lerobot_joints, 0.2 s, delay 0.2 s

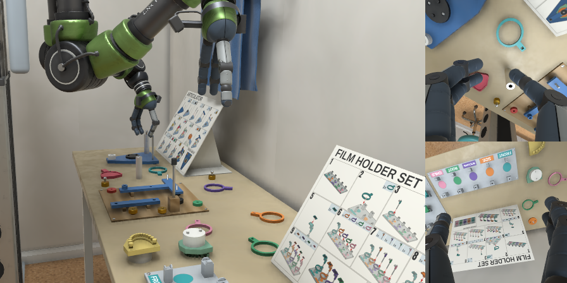R joints 38 -4 135 -35 -105 -138, 301 -470 392, 0 1 -100, 14 99 1, 126, tips 0 -75 146, 12 74 147, -12 74 147. L joints 43 -6 95 37 -95 81, 363 402 147, -2 3 -100, 55 -83 -4, 36, tips 0 27 145, 12 -26 146, -12 -26 147. Torso joints 831. Base. Camera 12 -1219 481, 35 91 -22, 94 -35 3
{"right_j1.pos": 38.1, "right_j2.pos": -4.3, "right_j3.pos": 135.3, "right_j4.pos": -35.1, "right_j5.pos": -105.4, "right_j6.pos": -137.5, "right_grip.pos": 100, "right_thumb_x.pos": 0.0, "right_thumb_y.pos": -74.9, "right_thumb_z.pos": 145.6, "right_index_x.pos": 11.5, "right_index_y.pos": 73.7, "right_index_z.pos": 146.7, "right_middle_x.pos": -11.5, "right_middle_y.pos": 73.7, "right_middle_z.pos": 146.7, "left_j1.pos": 43.4, "left_j2.pos": -6.1, "left_j3.pos": 94.5, "left_j4.pos": 37.5, "left_j5.pos": -94.6, "left_j6.pos": 81.0, "left_grip.pos": 29, "left_thumb_x.pos": 0.0, "left_thumb_y.pos": 27.2, "left_thumb_z.pos": 145.3, "left_index_x.pos": 11.5, "left_index_y.pos": -26.3, "left_index_z.pos": 146.3, "left_middle_x.pos": -11.5, "left_middle_y.pos": -26.3, "left_middle_z.pos": 146.8, "t1.pos": 831.2, "forward.pos": 0.0, "left.pos": 0.0, "turn_left.pos": 0.0}

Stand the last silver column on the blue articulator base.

{"right_j1.pos": 38.1, "right_j2.pos": -4.3, "right_j3.pos": 135.3, "right_j4.pos": -35.1, "right_j5.pos": -105.4, "right_j6.pos": -137.5, "right_grip.pos": 100, "right_thumb_x.pos": 0.0, "right_thumb_y.pos": -74.8, "right_thumb_z.pos": 145.6, "right_index_x.pos": 11.5, "right_index_y.pos": 73.6, "right_index_z.pos": 146.8, "right_middle_x.pos": -11.5, "right_middle_y.pos": 73.6, "right_middle_z.pos": 146.8, "left_j1.pos": 34.6, "left_j2.pos": -11.2, "left_j3.pos": 98.1, "left_j4.pos": 31.5, "left_j5.pos": -107.3, "left_j6.pos": 59.7, "left_grip.pos": 29, "left_thumb_x.pos": 0.0, "left_thumb_y.pos": 26.8, "left_thumb_z.pos": 145.3, "left_index_x.pos": 11.5, "left_index_y.pos": -26.9, "left_index_z.pos": 146.3, "left_middle_x.pos": -11.5, "left_middle_y.pos": -25.5, "left_middle_z.pos": 146.4, "t1.pos": 831.2, "forward.pos": 0.1, "left.pos": 0.0, "turn_left.pos": 0.0}
